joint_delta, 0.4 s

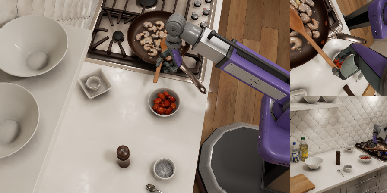R joints 11 106 96 18 -112 162, 615 -48 156, 55 37 -75, -81 1 -59, 27, tips 15 27 122, 23 69 123, 6 68 123, -9 31 78, -18 32 71. Torso joints 626. Camera 551 769 1469, 7 -45 -89, -98 -21 3

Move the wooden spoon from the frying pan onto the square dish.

R500487457508604493501t500500499i500500500m500500500r500500500l500500500
